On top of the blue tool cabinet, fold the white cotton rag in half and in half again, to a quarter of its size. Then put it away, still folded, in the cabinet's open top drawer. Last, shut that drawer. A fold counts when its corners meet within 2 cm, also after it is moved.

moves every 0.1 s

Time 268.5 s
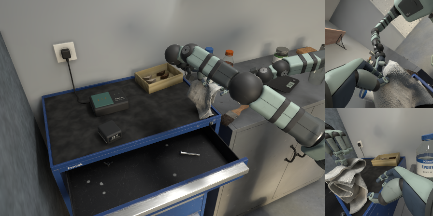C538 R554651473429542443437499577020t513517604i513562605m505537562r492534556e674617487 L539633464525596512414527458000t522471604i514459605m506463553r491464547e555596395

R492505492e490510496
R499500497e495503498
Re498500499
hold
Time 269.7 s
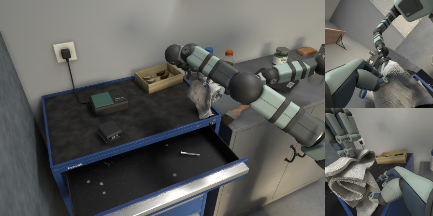C538 R542656467429541442437500577020t513517604i513562605m505537562r492534556e663622481 L539633464525596512414527458000t522471604i514459605m506463553r491464547e555596395

R492504492
R496502495
hold
hold
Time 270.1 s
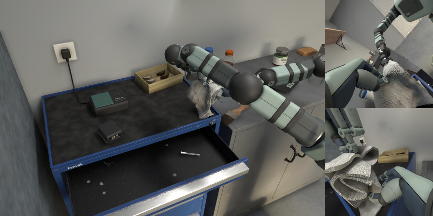C538 R540657465429541442437500577020t513517604i513562605m505537562r492534556e660623479 L539633464525596512414527458000t522471604i514459605m506463553r491464547e555596395

hold
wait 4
Rt500503500i500497500
Rt500505500i500495500
hold
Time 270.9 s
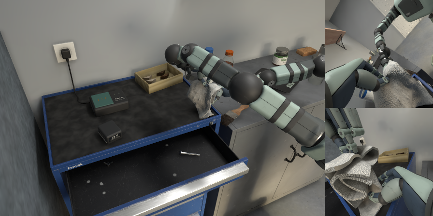C538 R540657465429541442437500577017t513519604i513560605m505537562r492534556e660623479 L539633464525596512414527458000t522471604i514459605m506463553r491464547e555596395

Rt500504500i500495500
Rt500503500i500495500
Rt500503500i500495500
Rt499503500i500495500
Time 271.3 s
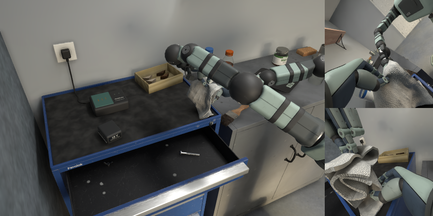C538 R540657465429541442437500577010t513523604i513554605m505537562r492534556e660623479 L539633464525596512414527458000t522471604i514459605m506463553r491464547e555596395

Rt499503500i500495500
Rt499503500i500495500
Rt500503500i501495500
Rt500504500i501494500
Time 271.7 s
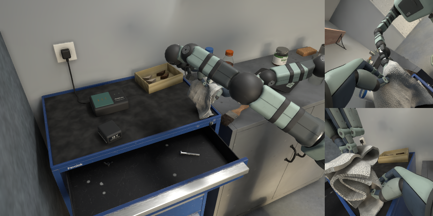C538 R540657465429541442437500577003t512527604i513548606m505537562r492534556e660623479 L539633464525596512414527458000t522471604i514459605m506463553r491464547e555596395

Ri500494500
Rt500504500i501494499
Rt500504500i501494498
Rt500505500i501495498
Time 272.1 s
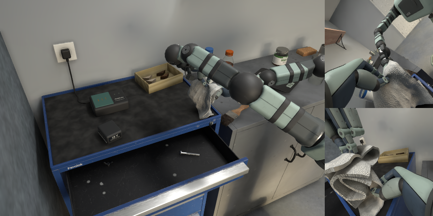C538 R540657465429541442437500577000t512529605i514543605m505537562r492534556e660623479 L539633464525596512414527458000t522471604i514459605m506463553r491464547e555596395

Rt500504500i500499500
Rt501514496i502487495m500500499r500500499
Rt503526489i505476487m500500497r500500497
Rt504533483i506468479
Rm500500497
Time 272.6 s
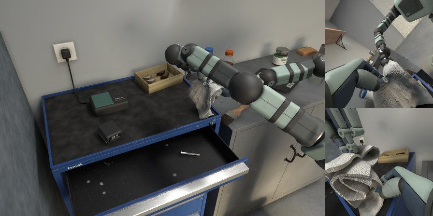C538 R540657465429541442437500577000t513531605i514542605m505537560r492534553e660623479 L539633464525596512414527458000t522471604i514459605m506463553r491464547e555596395

Rm500500497r500500498
Rr500500498
Rm500500497r500500498
Rr500500498
Rm500500498r500500498
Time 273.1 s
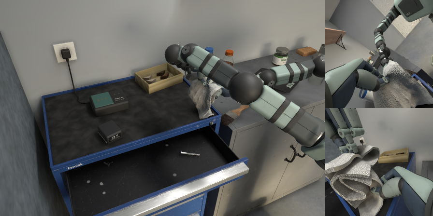C538 R540657465429541442437500577000t513531605i514542605m505537556r492534550e660623479 L539633464525596512414527458000t522471604i514459605m506463553r491464547e555596395

R505497502m500500498r500500498 L502499498
R510494507r500501498 L500498496501499501500
R513492510m500501498 L499497495502497501500
R514491510r500501499 L499497495503497501500
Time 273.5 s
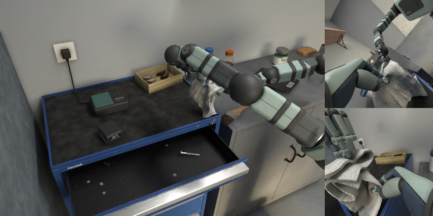C538 R544655469429541443437499578000t513531605i514542605m505537553r492535548e663622481 L538632463523596515415528456000t521471604i514459605m506463553r491464547e554595393

R514492509r500501499 L499497495502498501500
R513492508 L498497495502497501500
R512493508 L498498495502497502500
R512493507 L498497495502497502500
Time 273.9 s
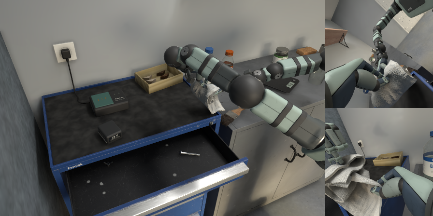C538 R549652473429541443437500577000t513531605i514542605m505538553r492536547e668619484 L536632461521596518416527453000t521471604i514459605m506463553r491464547e553594389

R513493505 L499497495502498501500
R512492505 L499497495502498501500
R512492506 L498497495502497501500
R512492506 L498497495502497501500
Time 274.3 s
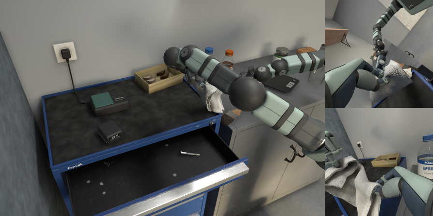C538 R554649475429541443437500578000t513531605i514542605m505538553r492536547e673617486 L535631459519596522417527451000t521471604i514459605m506463553r491464547e552593385

R510494504 L499498496502498501500
hold
hold
R501499500
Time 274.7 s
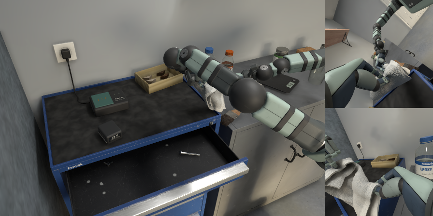C538 R555648476429541442437500577000t513531605i514542605m505538553r492536547e675616487 L534630459518596523418527450000t521471604i514459605m506463553r491464547e551593382

hold
hold
hold
hold
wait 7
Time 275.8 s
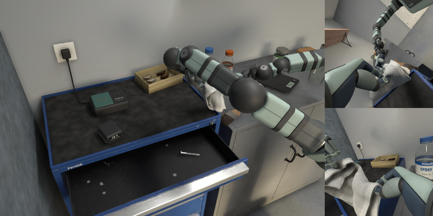C538 R555648476429541442437500577000t513531605i514542605m505538553r492536547e675616487 L534630459518596523418527450000t521471604i514459605m506463553r491464547e551593383

R505490493 L499498488503499503500
R509482487e507494502 L496498477506498505500
R511477484e508492502 L496497470508498506500
R510478484e506488500 L496497470508498506500
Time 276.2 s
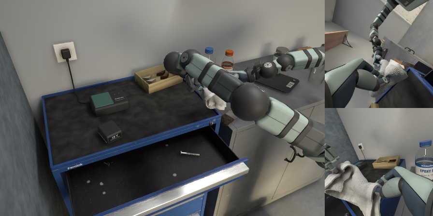C538 R557643472429541443437499577000t513531605i514542605m505538553r492536547e678613488 L532630451511595531417526450000t521471604i514459605m506463553r491464547e550591371

R510478485e506486499 L495498473508498506500
R509481486e504487498 L494500475507499506500
R506485485 L494503475506499505500
R503490482499501501500 L494505475505499504500
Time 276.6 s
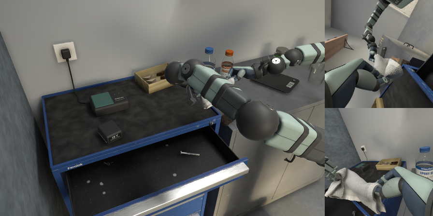C538 R560635465429541443437499578000t513531605i514542605m505538553r492536547e680607487 L529630440503591541416524451000t521471604i514459605m506463553r491464547e550593356

R499496479 L493509476504499504500
R495500478500501500500 L493510477504499504500
R494504477 L492511477504498503500
R493506476500502500500 L492511476504498503500
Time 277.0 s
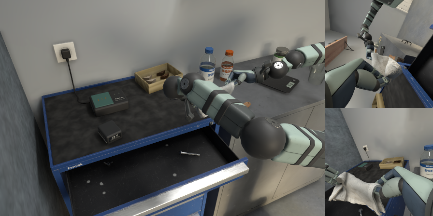C538 R558635456428540443438500578000t513531605i514542605m505538553r492536547e675605485 L525635430497588547416523451000t521471604i514458605m506463553r491464547e551596346

R493507476 L492511476504499504500e499513485
R493506476500502500500 L492511477504499504500e497517489
R493507477 L492511478504499503500e495521491
R493506478500502500500 L493510479503499503500e495521494
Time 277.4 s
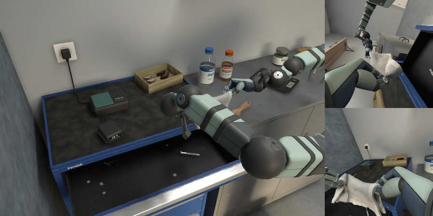C538 R554638445427540445440500580000t512531605i514542605m505538553r492536547e667606480 L521640421492585552415522451000t521471604i514458605m506463553r491464547e550604339

R497504487 L496506486502499502500
R501501496
R503499501
hold
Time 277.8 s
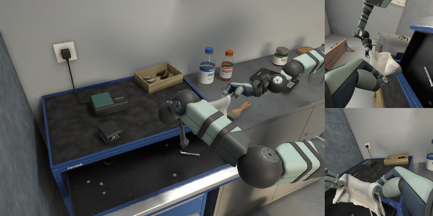C538 R553639442426541446441500581000t512531605i514542605m505538553r492536547e665606479 L519642417490584554415521451000t521471604i514458605m506463553r491464547e549608338

R502499501
hold
hold
hold
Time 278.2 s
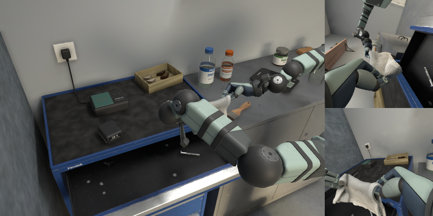C538 R553639442426541446441500581000t512531605i514542605m505538553r492536547e665606479 L519642417490584553415521451000t521471604i514458605m506463553r491464547e549608338

hold
hold
hold
hold
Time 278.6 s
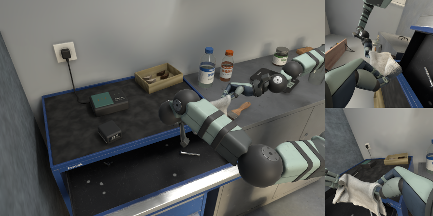C538 R553639442426541446441500581000t512531605i514542605m505538553r492536547e665606479 L519642417490584553415521451000t521471604i514458605m506463553r491464547e549607338

R497505507502502499500 L498505503
R493512513504503499500 L495511508
R491515516504504498500 L493513510
R491515517504504498500i507468479 L493512511
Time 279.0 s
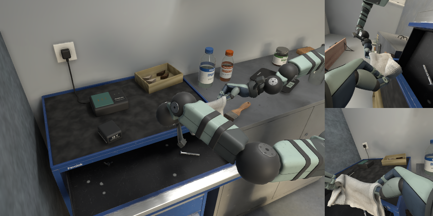C538 R550643446425544451444498583000t512531605i514542605m505538553r492536547e662607477 L517646420490584553415521451000t521471604i514458605m506463553r491464547e548607340

R492513517504504498500 L493510512
R492512516504504498500 L493508513
R491511518503505498500 L493507513
R490510519503505498500 L493507514
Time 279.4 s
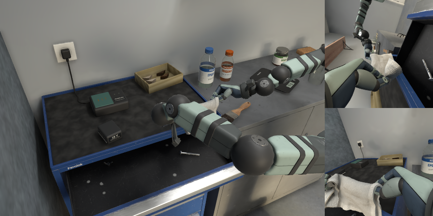C538 R545649454424549458449495586000t512531605i514542605m505538553r492536547e659610475 L513650426490584553415521451000t521471604i514458605m506463553r491464547e547607346

R490509519504504498500 L492506515
R490509518504504498500 L492506514
R490509518504504498500 L492506514500500501500
R491509518504504498500 L493505514
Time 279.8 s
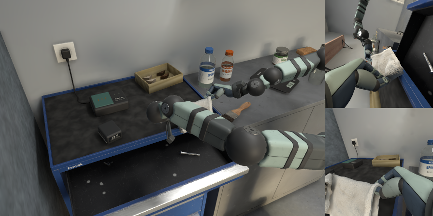C538 R539654462423553465454492589000t512531605i514542605m505538553r492536547e655612472 L509653433490584553415521451000t521471604i514458605m506463553r491464547e545606353

R491507518503504498500 L493504514
R492507518503504498500 L492504514
R492506517503504499500 L493504513
R492505517503504499500 L493504513500500500500
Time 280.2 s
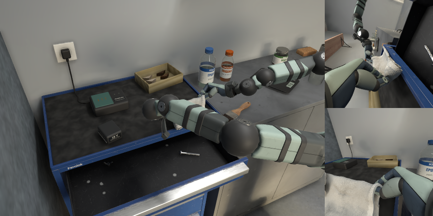C538 R535657469423556471458490590000t512531605i514543605m505538553r492536547e650615468 L506655438490584553415521451000t521471604i514458605m506463553r491464547e544608361

R493505516504504498500 L493504513
R493505516504503498500 L493503513
R493505517503503499500 L493503513
R493505516503504499500 L493503512
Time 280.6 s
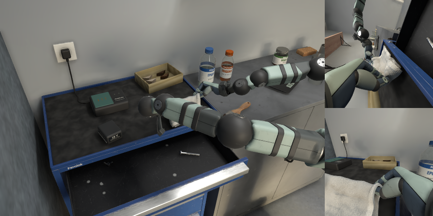C538 R530660477423559478463486592000t512531605i514543605m505538553r492536547e646619463 L502658445491584553415521452000t521471604i514458605m506463553r491464547e543610370

R494504513503503499500e488518486 L494502510
R495502508502502499500e491520488 L496501507
R496499505502501500500e494524492 L498501506
R500502508502502499500e497528495 L498501505
